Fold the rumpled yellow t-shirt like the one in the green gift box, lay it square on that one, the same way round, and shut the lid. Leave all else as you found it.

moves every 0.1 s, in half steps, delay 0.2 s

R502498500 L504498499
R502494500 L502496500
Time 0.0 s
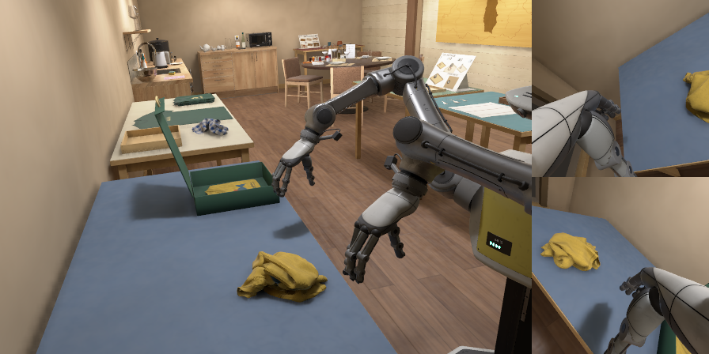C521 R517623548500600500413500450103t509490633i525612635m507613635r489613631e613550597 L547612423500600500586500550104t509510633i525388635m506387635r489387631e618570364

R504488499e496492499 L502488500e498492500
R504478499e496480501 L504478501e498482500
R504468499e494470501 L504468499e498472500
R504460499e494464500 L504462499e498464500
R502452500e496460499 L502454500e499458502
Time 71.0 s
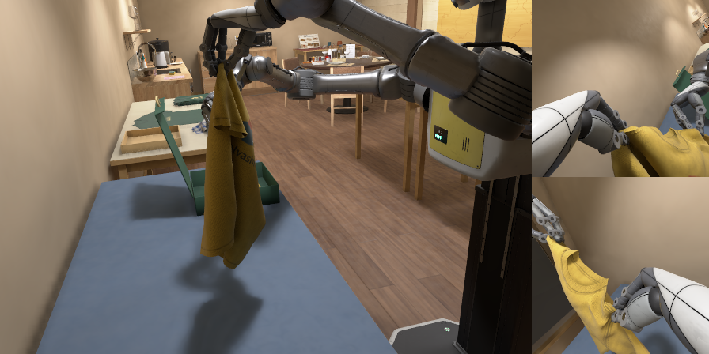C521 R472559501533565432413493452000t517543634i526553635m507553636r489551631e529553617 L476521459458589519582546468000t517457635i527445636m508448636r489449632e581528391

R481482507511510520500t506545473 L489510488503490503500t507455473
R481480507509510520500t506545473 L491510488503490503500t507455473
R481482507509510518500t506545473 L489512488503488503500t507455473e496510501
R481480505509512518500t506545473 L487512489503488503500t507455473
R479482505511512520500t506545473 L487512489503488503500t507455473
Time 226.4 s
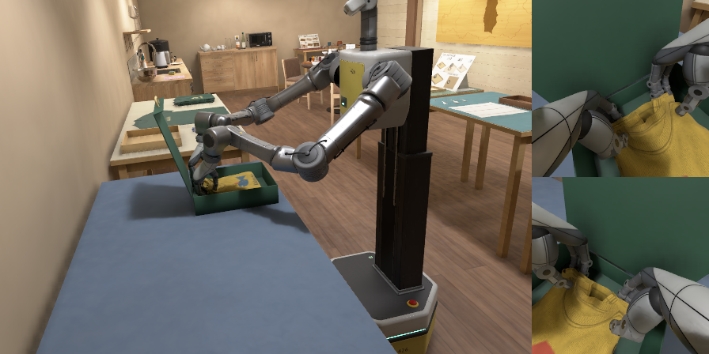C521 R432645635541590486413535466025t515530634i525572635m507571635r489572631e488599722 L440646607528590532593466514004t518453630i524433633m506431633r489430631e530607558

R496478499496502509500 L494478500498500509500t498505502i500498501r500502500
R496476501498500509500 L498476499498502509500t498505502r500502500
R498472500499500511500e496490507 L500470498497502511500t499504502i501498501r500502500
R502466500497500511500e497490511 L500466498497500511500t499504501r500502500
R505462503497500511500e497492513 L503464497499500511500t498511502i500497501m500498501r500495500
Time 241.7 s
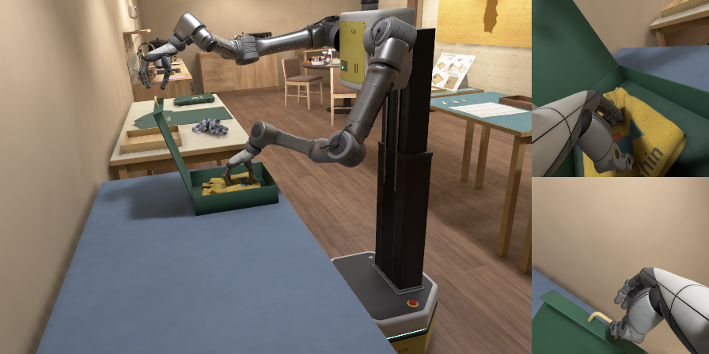C521 R400546611481598495405481477029t515528634i525574635m507573635r489574631e477528694 L464648629501600507600499498059t512487634i525411635m506412635r488411631e559601569

L502500501
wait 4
L504502501m500499500
L504504501
L502504501t500500501i499501501
L502504501500500498500
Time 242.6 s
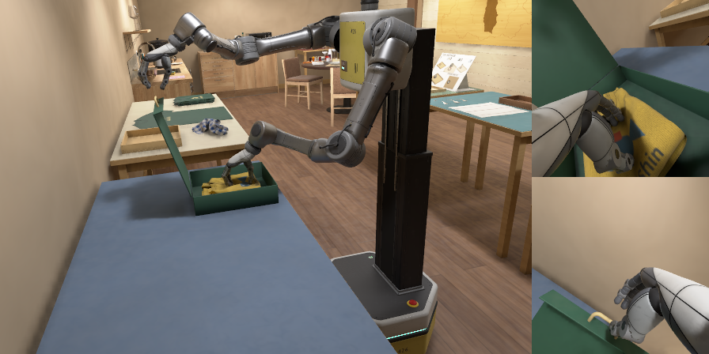C521 R400546611481598495405481477029t515528634i525574635m507573635r489574631e477528694 L464648629501600507600499498060t512487634i525411635m506411635r488411631e559601570

hold
Li500501500m500500501
L504506501
Lt500501499i500500499r500501500
L509504502t500496499i500502499m500501500r500504500
L511504501t500491499i500505500m500503500r500505500
L511504503t500493500i500505500r500505500
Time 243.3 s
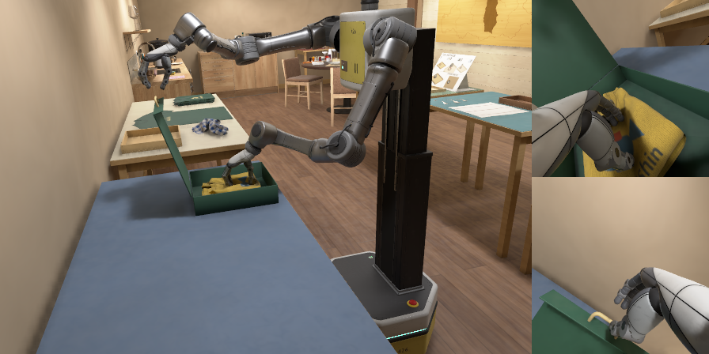C521 R400546611481598495405481477029t515528634i525574635m507573635r489574631e477528694 L465648629502600507600499498058t513485634i525411635m506411635r489412631e559602570

L509504504t500496500r500505500
L509506502i500504500m500504500r500505500
L509506502m500504500
Lt500501500i500503500r500503500
Lr500503500
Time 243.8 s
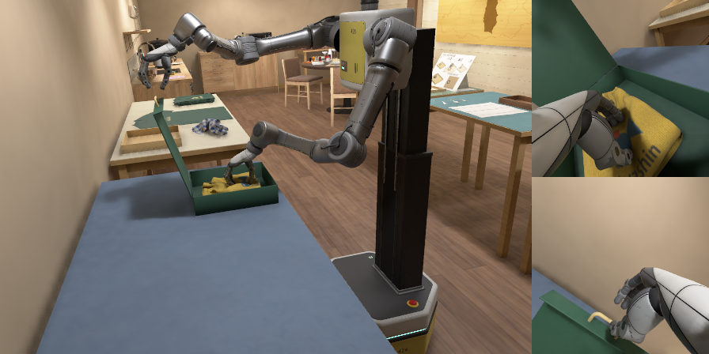C521 R400546611481598495405481477029t515528634i525574635m507573635r489574631e477528694 L466648629501600507600499498050t514480634i525414636m506413635r489418631e560602570

Lm500503500
hold
hold
Lt500501500
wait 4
L509506502
hold
L511506501
L511506501
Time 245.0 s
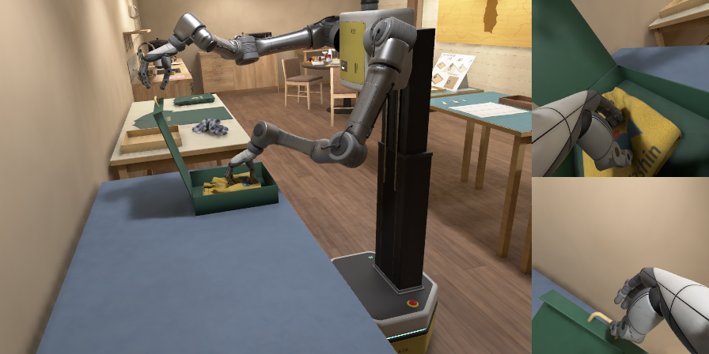C521 R400546611481598495405481477029t515528634i525574635m507573635r489574631e477528694 L466648629501600507600499498051t513481634i525414636m506414635r489420632e560602570

L511506501
L511506501501500496500
L513506501
L513508503
L511506503
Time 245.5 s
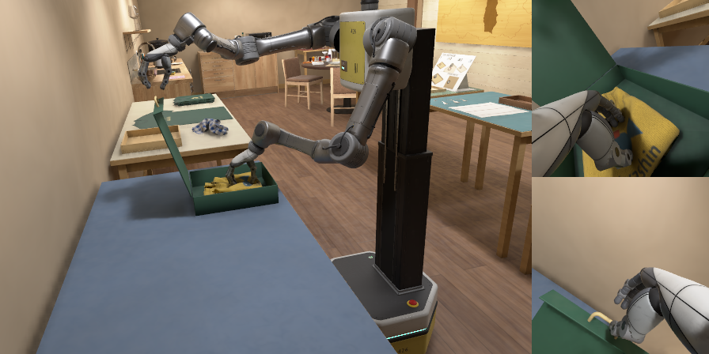C521 R400546611481598495405481477029t515528634i525574635m507573635r489574631e477528694 L468648630502600507600498498051t513481634i525414636m506414635r489420632e561603569

L511506503
L511506503
L511506501
L511506501
hold
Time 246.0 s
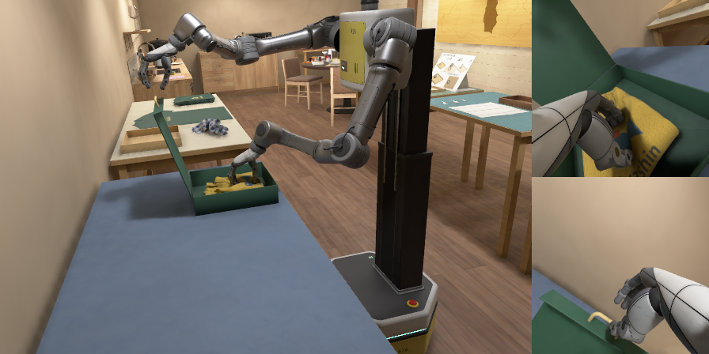C521 R400546611481598495405481477029t515528634i525574635m507573635r489574631e477528694 L469648630502600507600498498051t513481634i525414636m506414635r489420632e562603569

hold
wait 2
L507504502500502498500
L509504502
L509506502500500498500
L509506502
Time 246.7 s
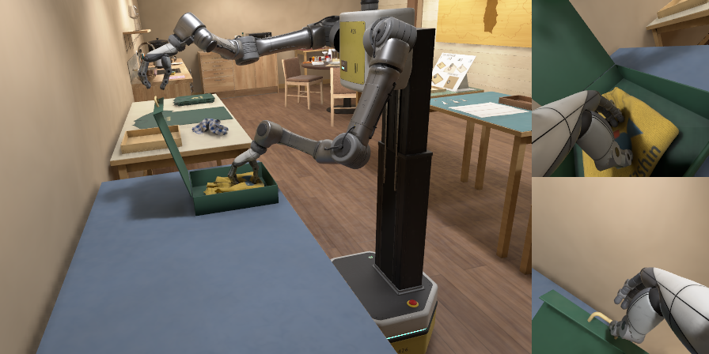C521 R400546611481598495405481477029t515528634i525574635m507573635r489574631e477528694 L470648630502600507600498497051t513481634i525414636m506414635r489420632e563603569

L509504502
L509504502
L509504502
hold
hold
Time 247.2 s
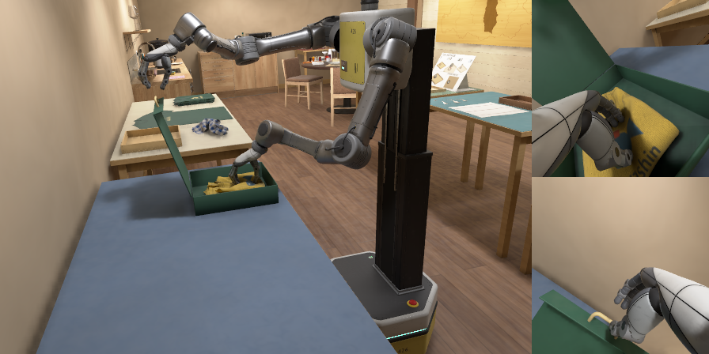C521 R400546611481598495405481477029t515528634i525574635m507573635r489574631e477528694 L471648630502600507600498497051t513481634i525414636m506414635r489420632e563604569

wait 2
L504500499
L502498500
L500498500
L498498499
L498498499r500501500
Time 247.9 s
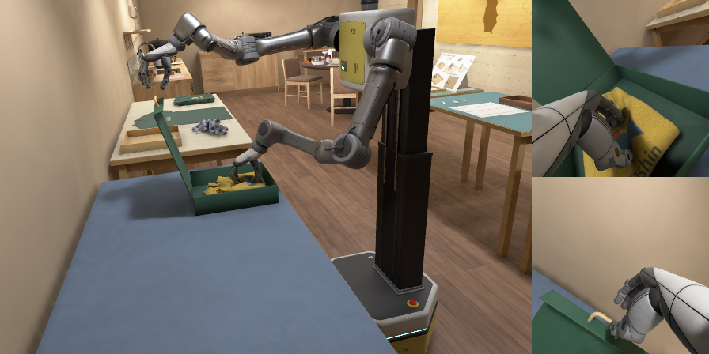C521 R400546611481598495405481477029t515528634i525574635m507573635r489574631e477528694 L471648630502600507600498497050t513481634i525415636m506415635r489420632e563603569

L496498499m500501500
L493498498i500501500m500501500r500501500
L491498498t500499500
L491498498r500501500
L491498498
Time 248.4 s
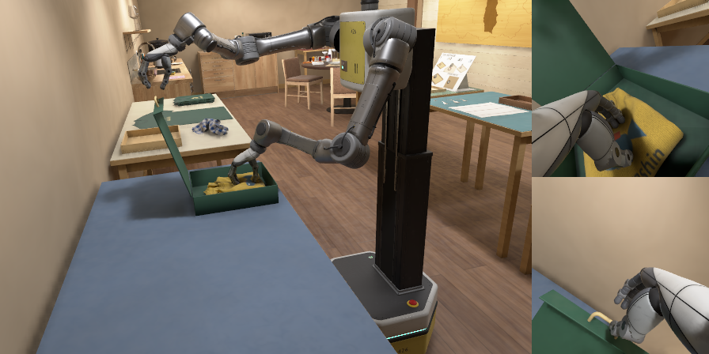C521 R400546611481598495405481477029t515528634i525574635m507573635r489574631e477528694 L469648630503600507600497497048t513482634i525417635m506417635r489422631e562603569

L493500498
L493500498i500501500m500501500
L493500498
L494500500t500499500
L494498500t500498500r500501500
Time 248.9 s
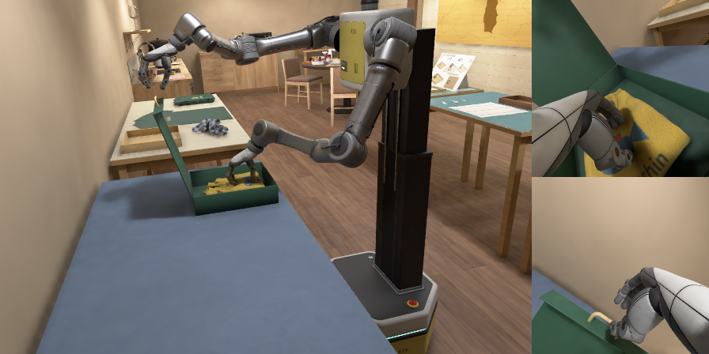C521 R400546611481598495405481477029t515528634i525574635m507573635r489574631e477528694 L466648629503600507600497497046t513481634i525418635m506419635r489423631e560602569

L496498499
L498500499
Lr500501500
hold
hold
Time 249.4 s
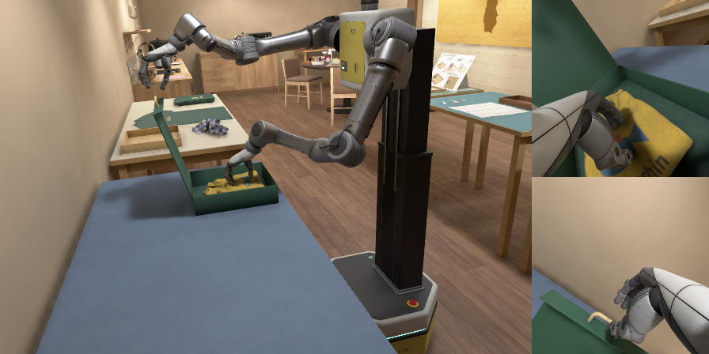C521 R400546611481598495405481477029t515528634i525574635m507573635r489574631e477528694 L465648629503600507600497497044t514480634i525420635m506420635r489424631e559602570

Li500501500
hold
Lm500501500
Lt500498500
hold
hold
Lr500501500
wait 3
L502490501
L500482502500498502500
L498474499
L493472498t500499500
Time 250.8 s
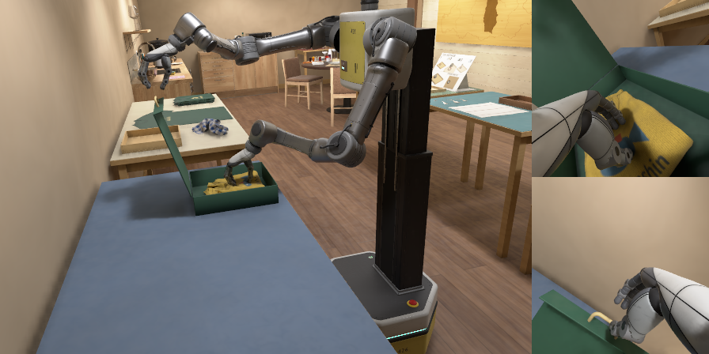C521 R400546611481598495405481477029t515528634i525574635m507573635r489574631e477528694 L465646629502600507600498498043t514479634i525420635m506420635r489425631e559601570

L484474496t500501500i500499500m500498500r500493500
L476478496t499505500i500495500m500495500r500489500
L472490495t499508500i500492500m500492500r500487500
L474504494t499507500i500493500m500493500
L480514495
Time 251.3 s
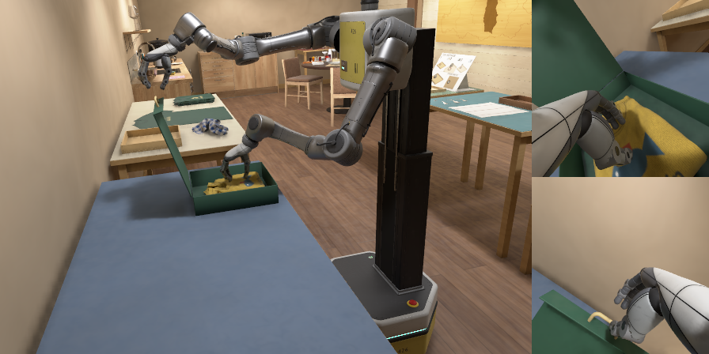C521 R400546611481598495405481477029t515528634i525574635m507573635r489574631e477528694 L461641628502600507600498498048t513481634i525417635m506417635r489417631e555599570

L487522497
L494522500
L500518500e494496501
L502512500
L502508500
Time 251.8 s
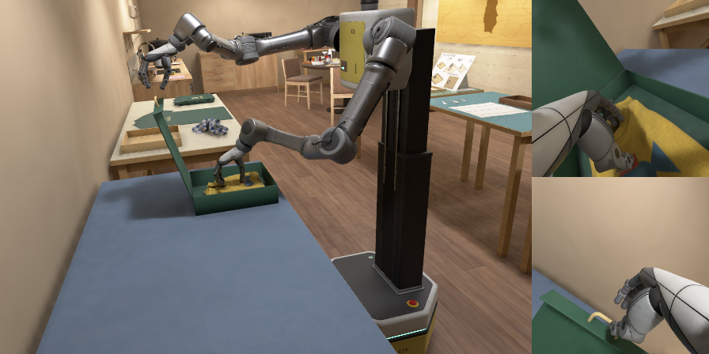C521 R400546611481598495405481477029t515528634i525574635m507573635r489574631e477528694 L456646627502600507600498498059t512486634i525412635m506411635r489411631e553598571

L500504500
L498502500
L494500500
L493498498
L493498498
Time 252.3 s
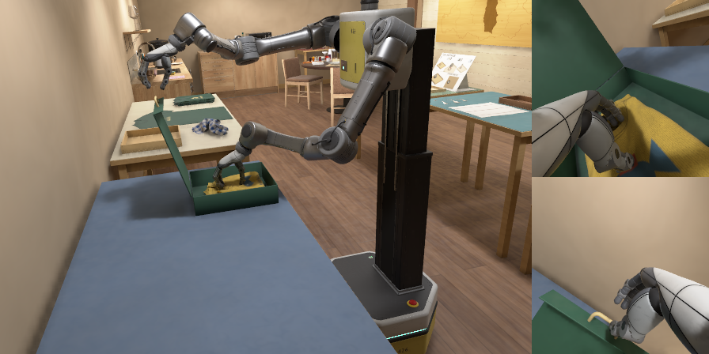C521 R400546611481598495405481477029t515528634i525574635m507573635r489574631e477528694 L456648626502600507600498498059t512487634i525412635m506411635r489411631e553598571

L491498498
L491498498
L491500496
L491500496t500500499
L491498498
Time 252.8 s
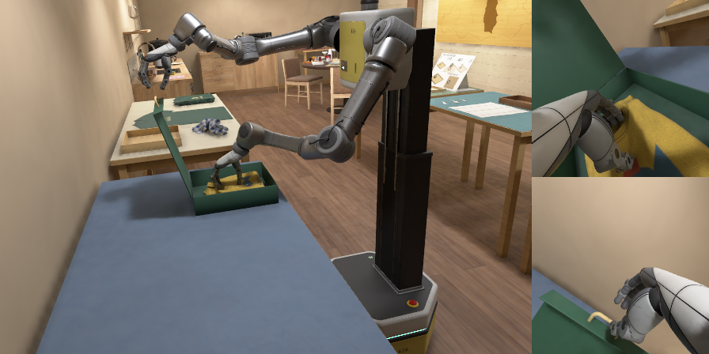C521 R400546611481598495405481477029t515528634i525574635m507573635r489574631e477528694 L453648626502600507600498498059t512487634i525412635m506411635r489411631e551597572

L491498498
L494498500
hold
L502498500
Lt500499501
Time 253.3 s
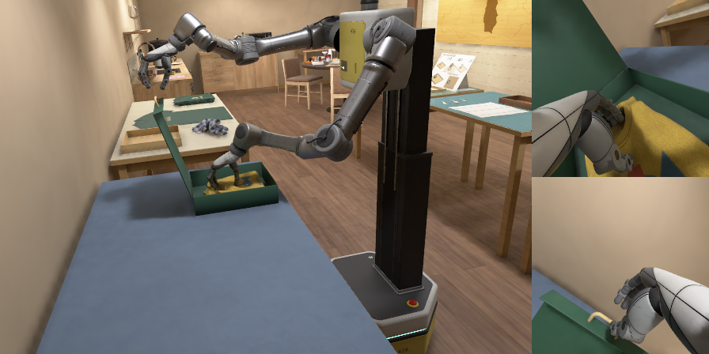C521 R400546611481598495405481477029t515528634i525574635m507573635r489574631e477528694 L450648625502600507600498498060t512487633i525412635m506411635r489411631e549596572

hold
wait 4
L502494500500502500500t500502500i500498500m500498500r500497500
L502490500500504500500t499506500i500494500m500494500r500494500
L502484500500506500500t498511499i500491500m500491500r500491500
L502480501500508500500t498512499i500489500m500489500r500490500
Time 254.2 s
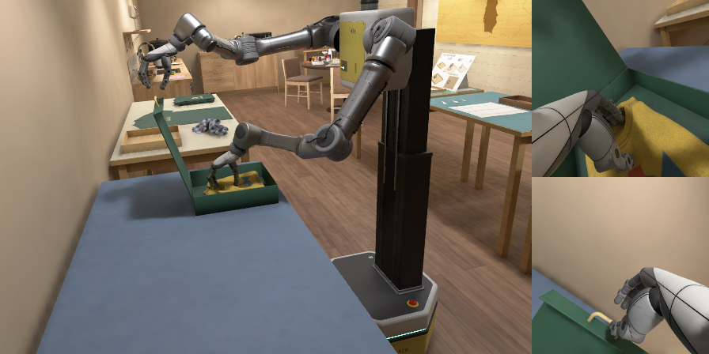C521 R400546611481598495405481477029t515528634i525574635m507573635r489574631e477528694 L450647625502600507600498497063t512489634i525410635m507409635r489409631e549596571

L502476501500510500500t498511500i500489500m500489500r500489500
L502474501500514500500t498510500i500489500m500489500r500489500
L500476500499522502500t498510499m500489500r500490500
L500480500499530502500t499507499i500492499m500492500r500492500
L500482500498534500500m500495500
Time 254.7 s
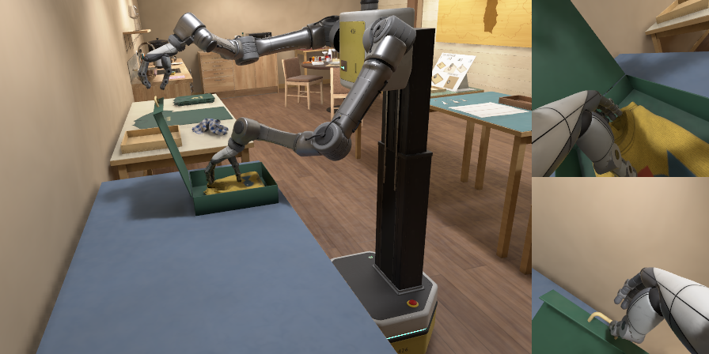C521 R400546611481598495405481477029t515528634i525574635m507573635r489574631e477528694 L450641625502600506598499481100t509507633i525392635m507390635r489390632e547593567

L500482500498534500500
L500484500498534500500
L500486500498534500500
L500490500498534500500
L500492500498534500500
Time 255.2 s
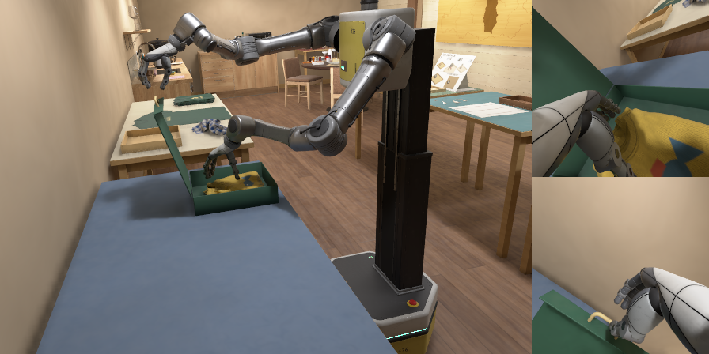C521 R400546611481598495405481477029t515528634i525574635m507573635r489574631e477528694 L450637625503600503587499451104t509510633i525387635m507387635r489387632e542585559

L500496500498534500500
L500498500500534500500
L500500502500534500500
L500500502499534502500
L500502500499534502500
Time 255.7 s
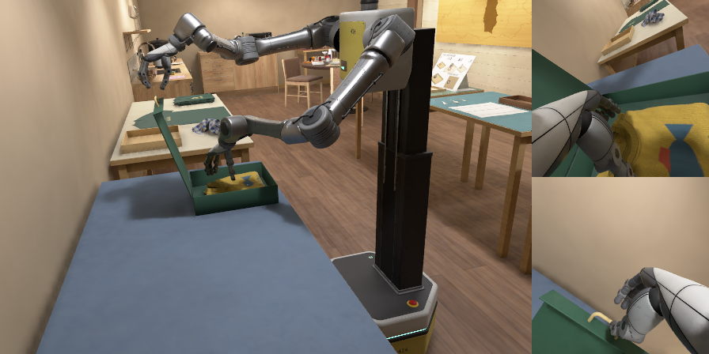C521 R400546611481598495405481477029t515528634i525574635m507573635r489574631e477528694 L449637625503600500567498425104t509510633i525387635m507387635r489387632e535576555

L500502502500534500500
L500504502500534500500
L502508501499534502500
L502512500499532502500
L502516500498528500500
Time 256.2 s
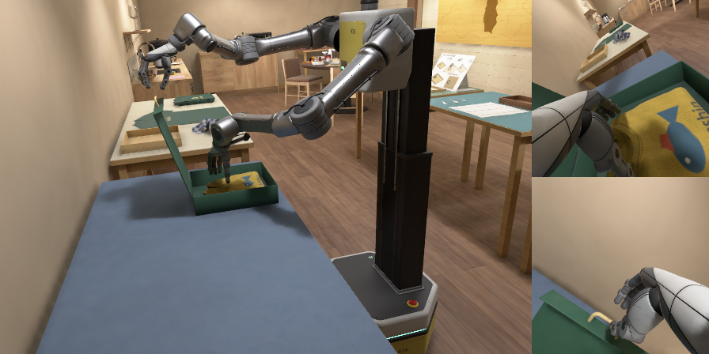C521 R400546611481598495405481477029t515528634i525574635m507573635r489574631e477528694 L449639625501600499542499409104t509510633i525387635m507387635r489387632e530569556

L500516502500522500500
L500516502500514500500e482494527
L502512500500510500500
L502508501500506500500
L502508501
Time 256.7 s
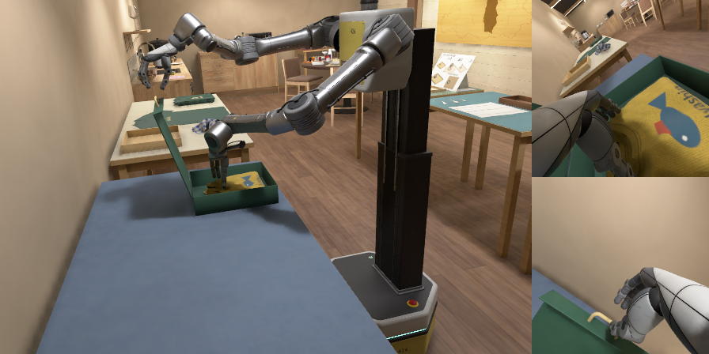C521 R400546611481598495405481477029t515528634i525574635m507573635r489574631e477528694 L448644625500600499524499403104t509510633i525387635m507387635r489387632e526568561

L504510499
L504508499
L502506501
L502506501
hold
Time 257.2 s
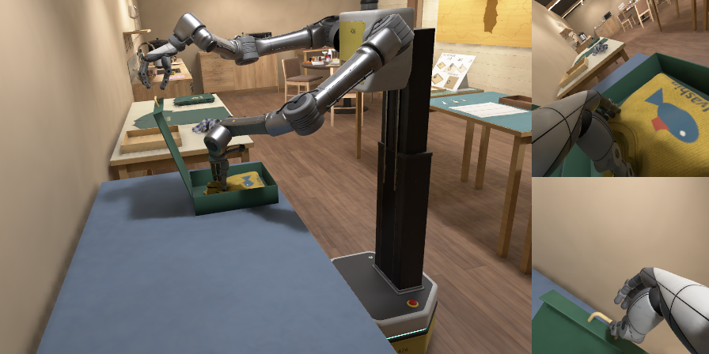C521 R400546611481598495405481477029t515528634i525574635m507573635r489574631e477528694 L448647625500600499524499403104t509510633i525387635m507387635r489387632e526569563

L504500501
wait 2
L502498500
hold
L502498501
hold
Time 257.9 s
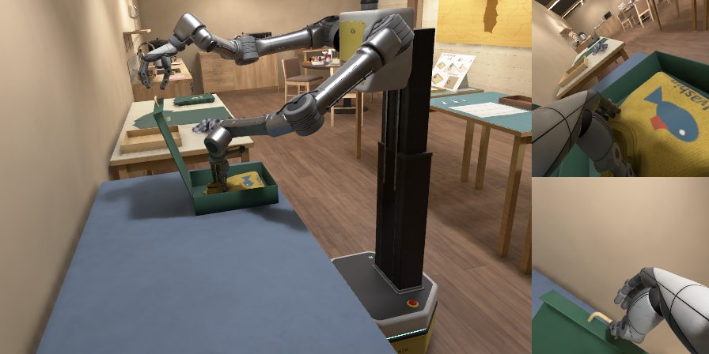C521 R400546611481598495405481477029t515528634i525574635m507573635r489574631e477528694 L448648625500600499524499403104t509510633i525387635m507387635r489387632e526569563

hold
L502498500502500500500
L502500500504500501500
L500500500
L498500499
L496498499
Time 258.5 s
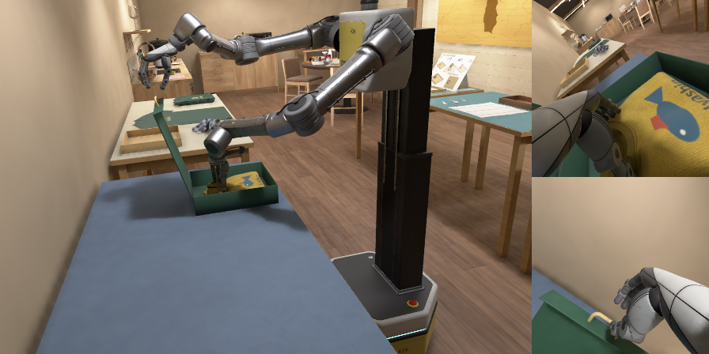C521 R400546611481598495405481477029t515528634i525574635m507573635r489574631e477528694 L448648625500600501524501403104t509510633i525387635m507387635r489387632e526570564

L496498499
L496498499
L493498498
L493496498
L496496499
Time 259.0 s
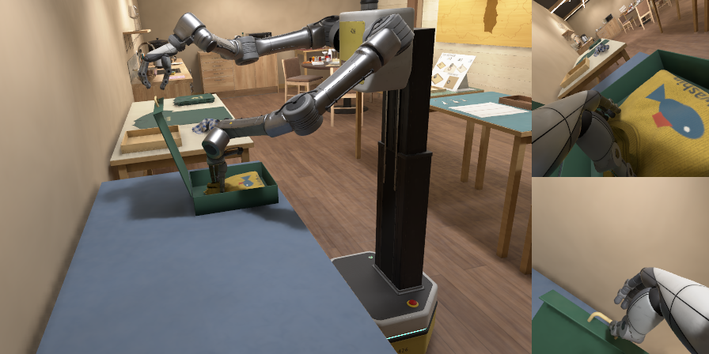C521 R400546611481598495405481477029t515528634i525574635m507573635r489574631e477528694 L446648624500600501524501403104t509510633i525387635m507387635r489387632e525569566

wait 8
Lt500499500
hold
Lt500499500
Lt500501500
hold
hold
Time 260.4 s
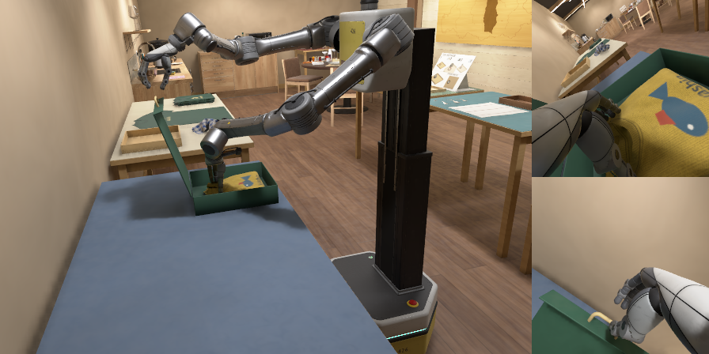C521 R400546611481598495405481477029t515528634i525574635m507573635r489574631e477528694 L445648624500600501524501403104t509510633i525387635m507387635r489387632e525569566

hold
L502500500
L502502500
L504502501
L504502501
L502502500
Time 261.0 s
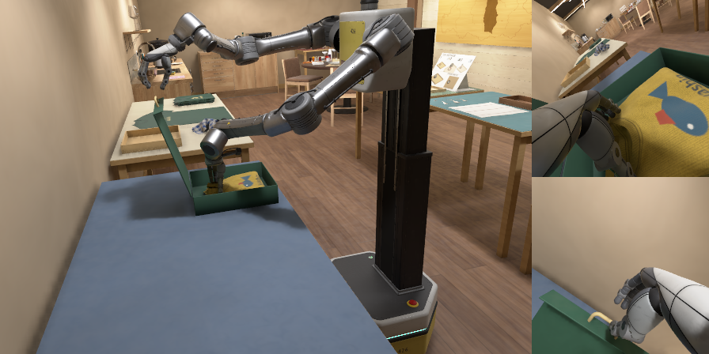C521 R400546611481598495405481477029t515528634i525574635m507573635r489574631e477528694 L445649624500600501524501403104t509510633i525387635m507387635r489387632e525569567

L502502501
L504502501
L504502499
L501500498t500499500
L500502498i500501500
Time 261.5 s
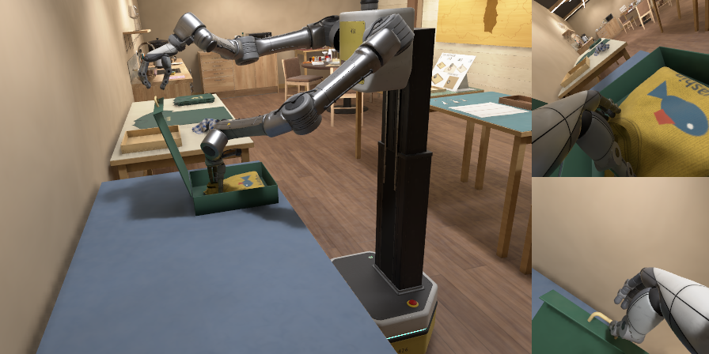C521 R400546611481598495405481477029t515528634i525574635m507573635r489574631e477528694 L445649624500600501524501403104t509511633i525387634m507387635r489387632e525569567

L498502499
L496500499
L496500499t500499500m499500500
L495500497500500500500i499503501
L497500497t500498500i499505501
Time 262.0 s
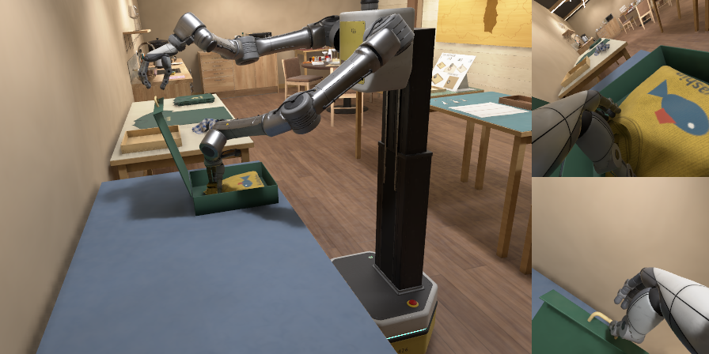C521 R400546611481598495405481477029t515528634i525574635m507573635r489574631e477528694 L443649624500600501524501403104t509510633i525388634m507387635r489387632e524569569

L498500499i499506501
L498500499t500498500i499506502
L498500499t500497500i499506502
Lt500497501i499507502
L501500498i499507502
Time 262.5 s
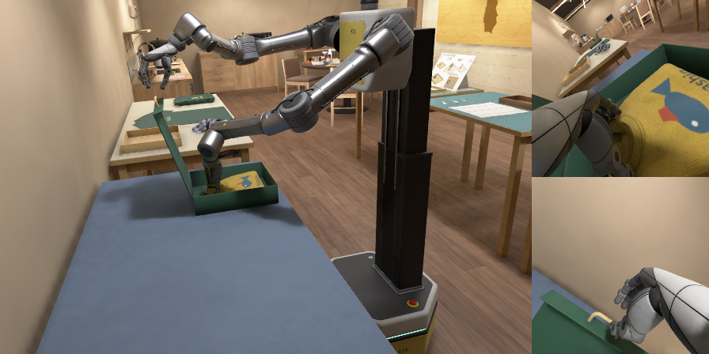C521 R401546611481598495405480477029t515528634i525574635m507573635r489574631e477528694 L442649623500600501523501403102t509508632i525393636m506387635r489387632e522568571

Lt500498501i499507502
hold
Li499506501
Li499505500
Li500503500
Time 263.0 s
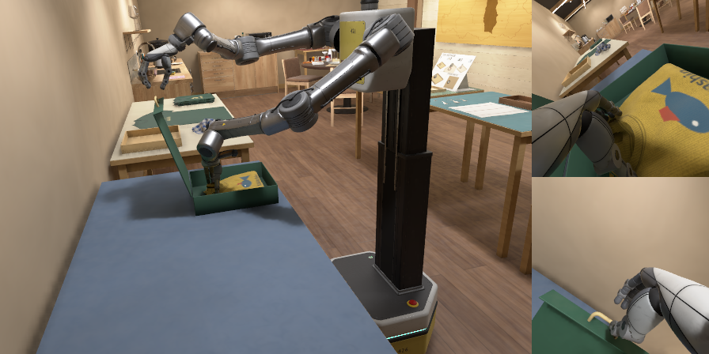C521 R400546612481598495405481477029t515528634i525574635m507573635r489574631e477528694 L442649623500600501523501403100t509507633i524395637m506387635r489387632e522568572

Li500502500
hold
hold
Li500503501
hold
Li500504501
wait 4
L502500500
L500500498
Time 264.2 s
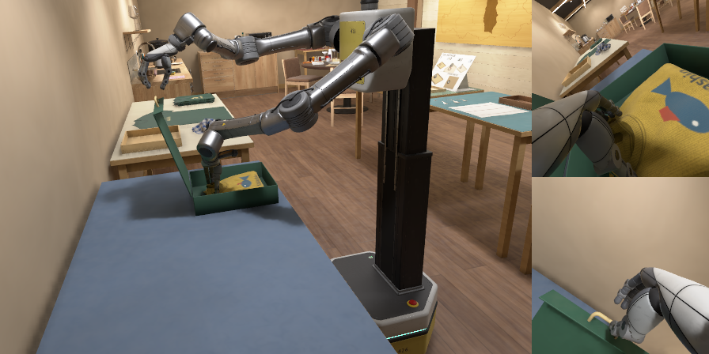C521 R400546611481598495405481477029t515528634i525574635m507573635r489574631e477528694 L441649623500600501524501403100t509507633i524395637m506387635r489387632e522568571

L500500498
L497500497
L497500497i499503500
L497500497
L497500497i498502500
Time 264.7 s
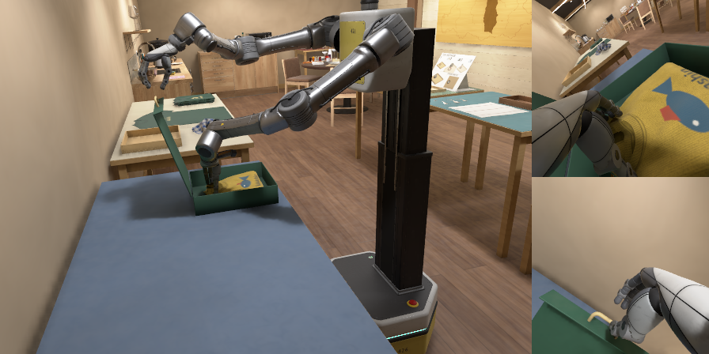C521 R400546611481598495405481477029t515528634i525574635m507573635r489574631e477528694 L440649623500600501524501403099t509507633i525396637m506387635r489387632e521568573

L497500497
L497500497
L500498498i499503501
L500500498
hold
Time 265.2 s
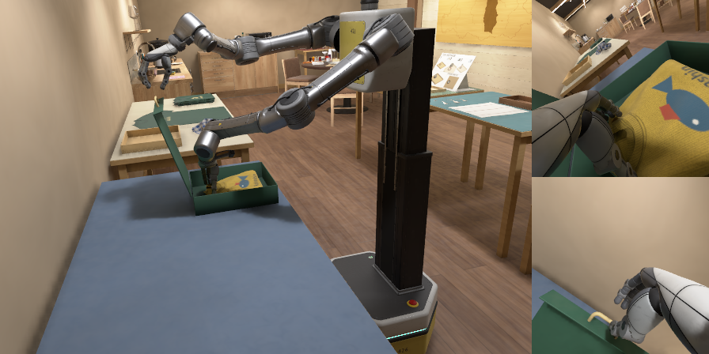C521 R400546611481598495405481477029t515528634i525574635m507573635r489574631e477528694 L439649622500600501524501403098t509507633i524397637m506387635r489387632e520567576

hold
hold
hold
Li500501500
hold
hold
Li500501500
Li499500500
hold
hold
Li500501500
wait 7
Li500502501
hold
hold
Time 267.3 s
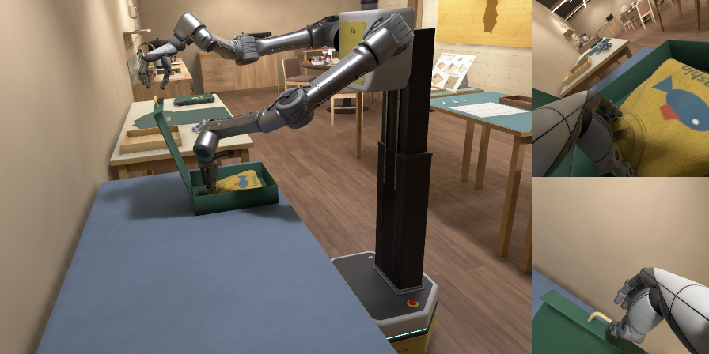C521 R400546611481598495405481477029t515528634i525574635m507573635r489574631e477528694 L438649622500600501524501403098t509507633i524397637m506387635r489387632e520567576

hold
Li500501500
Li500500499
Li500499499
Li500498500
Li500499500
hold
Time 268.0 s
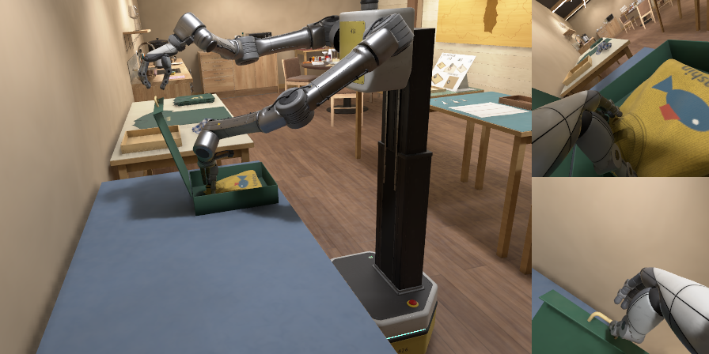C521 R400546611481598495405481477029t515528634i525574635m507573635r489574631e477528694 L438649622500600501524501403099t509507633i524396637m506387635r489387632e520567576

hold
hold
Li500501500
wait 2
Li500502501
hold
Li500503501
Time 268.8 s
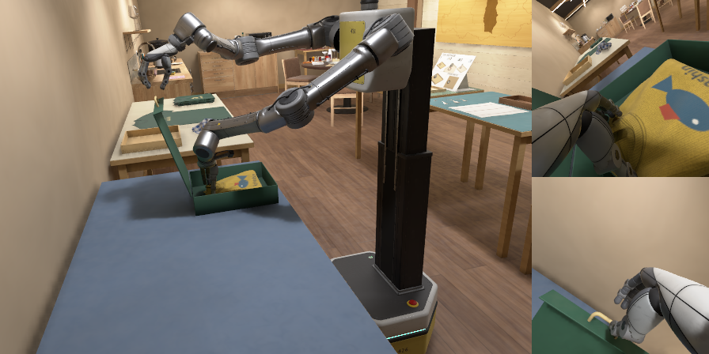C521 R400546611481598495405481477029t515528634i525574635m507573635r489574631e477528694 L438649622500600501524501403098t509506633i524396637m506387635r489387632e520567576

L504496501
L504492499i500502500
L504486499i500501500
L504480499
L504472499t500501500i500495499
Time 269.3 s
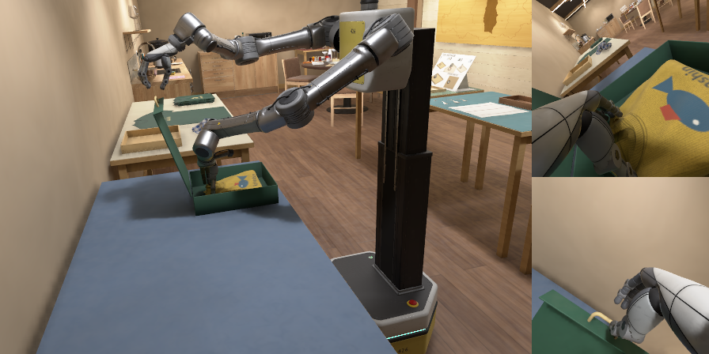C521 R400546611481598495405481477029t515528634i525574635m507573635r489574631e477528694 L438648622500600501524501403097t509506633i524398637m506387635r489387632e520566575

L504464501t500503500i500491498
L509442496500494502500t499504500i501491498
L519416485502484501500
L532410471502478501500i500497499
L540422463504476501500i500499500e536482406
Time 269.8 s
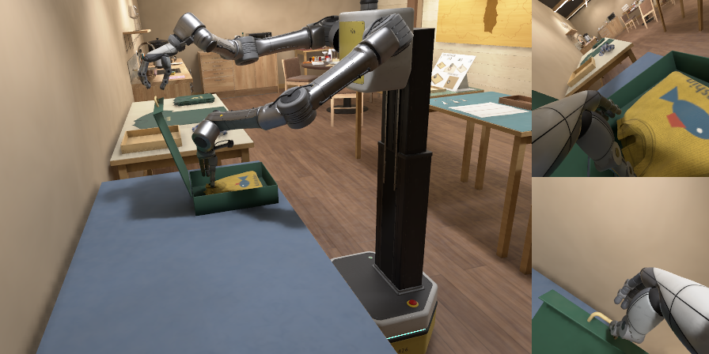C521 R400546612481598495405481477029t515528634i525574635m507573635r489574631e477528694 L439635621499600501529501404104t509510633i525389635m506387635r489387632e523564562

L543434458506476500500
L544442454506474500500
L547450449507474502500
L550458444507474502500
L551464442507472502500
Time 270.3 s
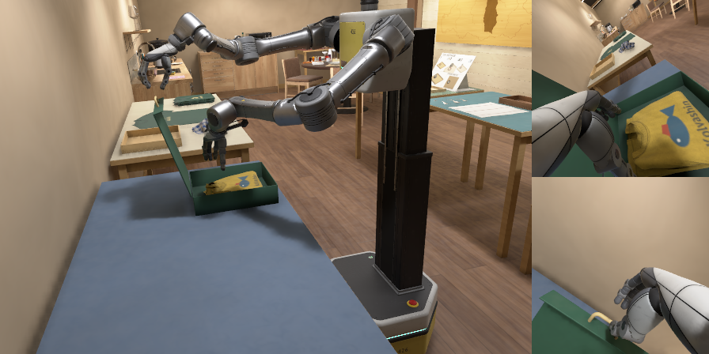C521 R400546611481598495405481477029t515528634i525574635m507573635r489574631e477528694 L451616607495600505552507415104t509510633i525388635m506387635r489387632e537560537

L551466440507474502500
L550470438507476502500
L550474438506474500500
L552478437506474500500
L552480436507476502500
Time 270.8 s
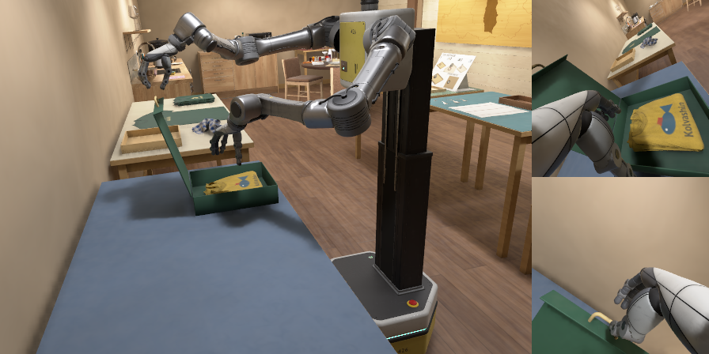C521 R400546611481598495405481477029t515528634i525574635m507573635r489574631e477528694 L463609592491599510570513429104t509510633i525388635m506387635r489387632e558560521

L550484436507476502500
L549486434505474503500
L549488434505472505500
L549490434505470505500
L549492432505470505500
